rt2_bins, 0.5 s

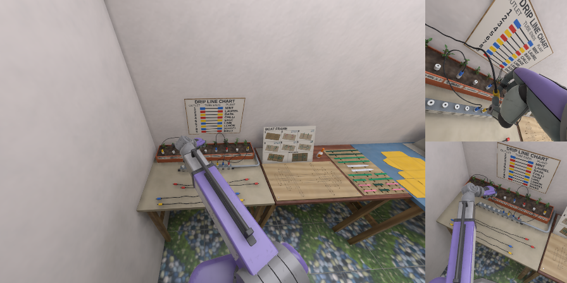R 709 88 258, 12 -19 -97, 82 -53 20, 0, tips 18 37 104, 19 61 104, 7 32 70, -8 29 64, -17 31 56. Base. Camera 39 152 893, 74 -17 -64, -23 -97 0

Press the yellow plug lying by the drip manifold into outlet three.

0 164 152 109 184 103 85 254 129 134 123 129 122 124 128 128 128 128 128 128 128 128 128 128 128 128
